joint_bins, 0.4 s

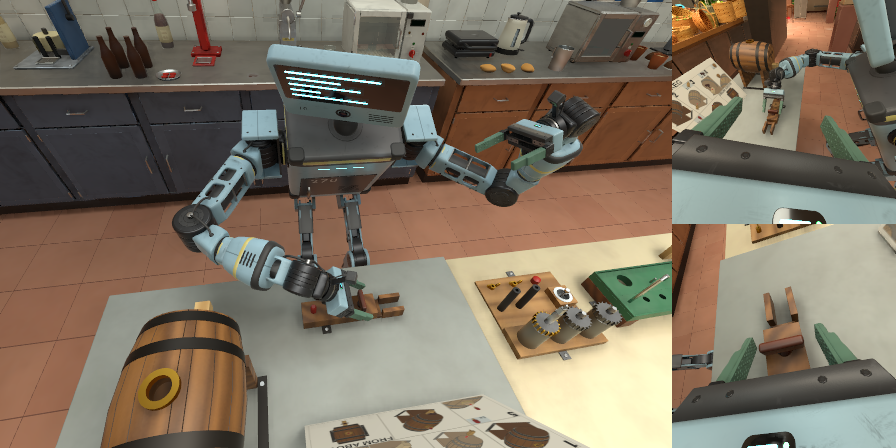R joints 117 34 -85 93 -65 49 -42, 562 -8 60, 1 77 -64, 100 -1 0, 82. L joints 100 51 4 102 -55 98 -28, 419 304 401, 19 -93 -32, -96 -11 -26, 110. Torso joints 277. Base. Camera 959 -191 793, -67 15 -72, 17 98 5

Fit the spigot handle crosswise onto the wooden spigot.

128 128 128 128 127 128 127 44 128 128 128 128 128 128 128 255 128 128 128 128
